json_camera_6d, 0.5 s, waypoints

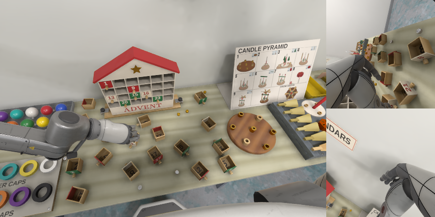R 224 -353 363, 0 60 80, -18 -79 59, 104, tips 9 -10 133, 25 112 135, 7 113 135, -11 113 131. L -138 99 617, 13 6 99, -97 -18 13, 38, tips 12 -13 134, 16 -88 135, 7 -47 80, -11 -44 71. Base. Camera 659, 0 -60 -80
{"right": {"position": [0.224, -0.353, 0.363], "rotation": [-0.983, 0.145, -0.110, -0.182, -0.785, 0.592], "gripper": 0.104, "thumb": [0.009, -0.010, 0.133], "index": [0.025, 0.112, 0.135], "middle": [0.007, 0.113, 0.135], "ring": [-0.011, 0.113, 0.131]}, "left": {"position": [-0.138, 0.099, 0.617], "rotation": [-0.190, 0.981, -0.033, -0.974, -0.184, 0.134], "gripper": 0.038, "thumb": [0.012, -0.013, 0.134], "index": [0.016, -0.088, 0.135], "middle": [0.007, -0.047, 0.080], "ring": [-0.011, -0.044, 0.071]}, "base": [0.000, 0.000, 0.000]}

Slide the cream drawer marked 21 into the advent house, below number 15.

{"right": {"position": [0.224, -0.353, 0.363], "rotation": [-0.983, 0.145, -0.111, -0.182, -0.785, 0.592], "gripper": 0.104, "thumb": [0.009, -0.010, 0.133], "index": [0.025, 0.112, 0.135], "middle": [0.007, 0.113, 0.135], "ring": [-0.011, 0.113, 0.131]}, "left": {"position": [-0.138, 0.127, 0.653], "rotation": [-0.197, 0.980, -0.033, -0.972, -0.191, 0.139], "gripper": 0.036, "thumb": [0.013, -0.015, 0.134], "index": [0.016, -0.085, 0.135], "middle": [0.007, -0.047, 0.080], "ring": [-0.011, -0.044, 0.071]}, "base": [0.000, 0.000, 0.000]}
